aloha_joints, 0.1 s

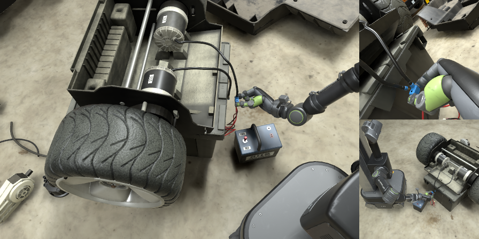R joints 115 57 15 119 -44 48 58, 510 -143 240, 57 79 -23, 75 -62 -23, 10, tips 17 30 113, 19 61 112, 7 50 62, -13 48 55, -26 46 51. Torso joints 135. Camera 172 295 1119, 42 -23 -88, -63 -77 -10
[2.007, 1.003, 0.263, 2.069, -0.763, 0.839, 1.009, 0.12, 0.017, 0.030, 0.113, 0.019, 0.061, 0.112, 0.007, 0.050, 0.062, -0.013, 0.048, 0.055, -0.026, 0.046, 0.051, 0.135]

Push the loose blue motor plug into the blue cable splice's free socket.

[2.001, 0.972, 0.274, 2.051, -0.667, 0.879, 0.945, 0.00, 0.020, 0.050, 0.106, 0.022, 0.044, 0.106, 0.007, 0.050, 0.062, -0.013, 0.048, 0.055, -0.026, 0.046, 0.051, 0.135]
